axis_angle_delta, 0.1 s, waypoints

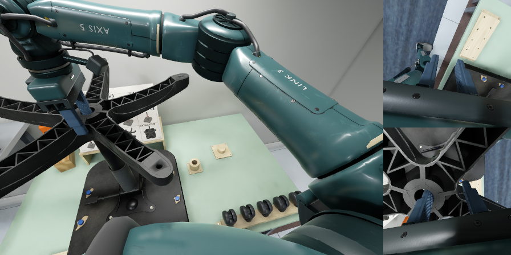R 461 94 523, 1 1 -100, -99 15 -1, 51. L 198 473 335, 0 0 -100, 100 0 0, 30. Base. Head -22 44. Camera 107 -31 769, 67 -28 -69, -38 -92 0

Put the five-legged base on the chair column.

right position: 0.1 0.0 -0.5; rotation: -0.98 -0.18 -0.09 1.0; gripper: 4.1
left position: -0.1 0.0 0.0; rotation: 0.23 0.21 -0.95 0.6
base: 0.0 0.0 0.0
head: 0.1 0.1
